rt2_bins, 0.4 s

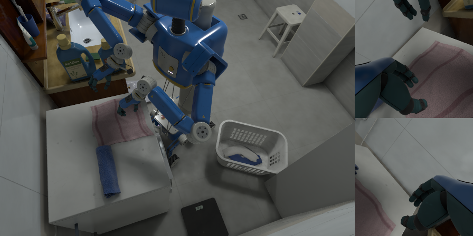R 506 -82 1029, 30 -6 -95, 93 -19 31, 35, tips 15 22 125, 21 71 125, 4 72 126. L 462 76 950, 0 0 -100, -90 44 0, 40, tips 15 -19 124, 21 -74 126, 4 -74 125. Base. Camera 738 656 1909, -38 -34 -86, -72 70 4

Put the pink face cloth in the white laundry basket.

0 128 128 128 128 128 128 162 128 128 128 128 128 128 128 128 128 138 129 102 128 128 128 149 128 128 128 128 128 128 128 128 128 128 128 128
